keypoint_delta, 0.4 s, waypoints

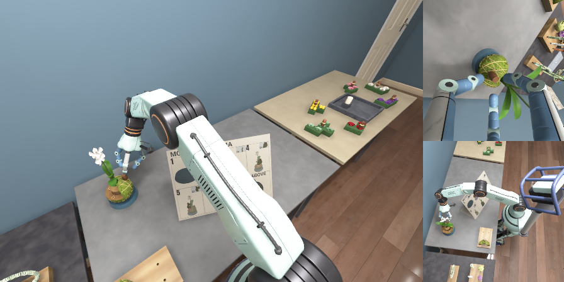R -346 602 487, -28 88 -38, -73 -45 -51, 41, tips 0 -28 146, 25 14 147, -25 15 147. Base. Camera 765, 0 68 73, 100 0 0

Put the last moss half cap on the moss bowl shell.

R541493440496496493500500503i499500499m501499500
